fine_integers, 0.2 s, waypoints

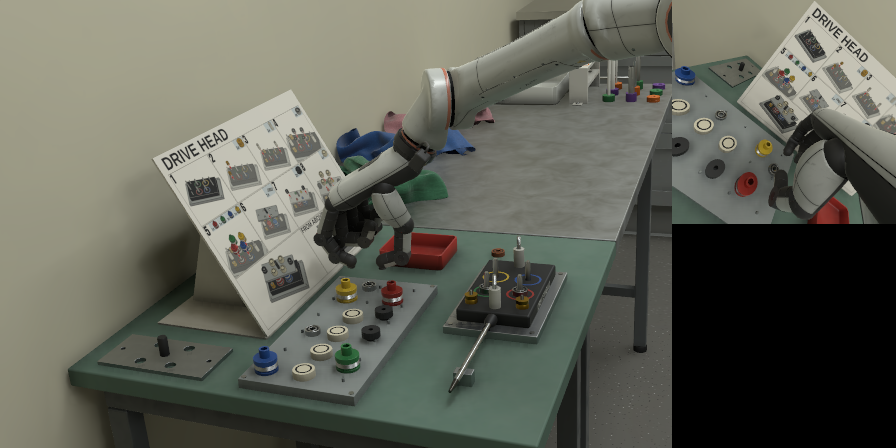R 602 -386 48, -1 -1 -100, 98 -22 0, 15, tips 24 41 155, 25 93 157, 9 61 106, -14 57 94, -30 55 85. Base. Camera 444 875 599, 15 -93 -35, -99 -12 -9
60179,-38619,4802,24486,19645,-134,1533,2398,4052,15486,2457,9292,15710,852,6137,10552,-1405,5725,9357,-3003,5543,8462,0,0,0

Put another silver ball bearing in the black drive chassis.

60164,-38639,3098,24486,19647,-143,1545,2400,3990,15486,2454,9260,15698,849,6156,10585,-1417,5791,9280,-3036,5555,8417,-9,-8,0
